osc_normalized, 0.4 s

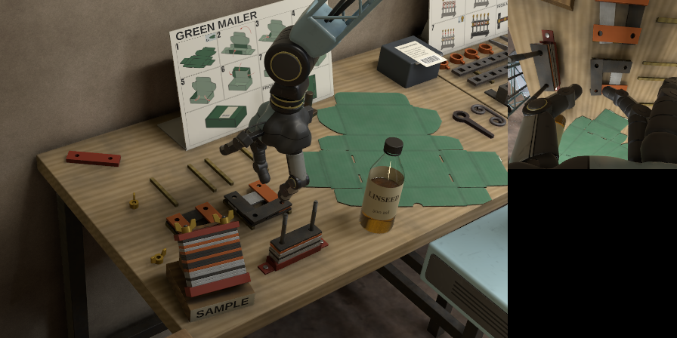R 516 271 100, 3 0 -100, 100 2 3, 36, tips 0 -31 176, 30 122 160, 0 29 178, -30 124 157. Base. Camera -396 1070 1030, 62 -51 -60, -58 -81 8

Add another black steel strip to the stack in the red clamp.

[0.045, -0.014, -0.171, -0.004, -0.007, 0.015, 0.53, 0.000, 0.000, 0.000, 0.000, 0.000, 0.000, 0.000, 0.000, 0.000, 0.000, 0.001, -0.007, 0.000, 0.000, 0.000]
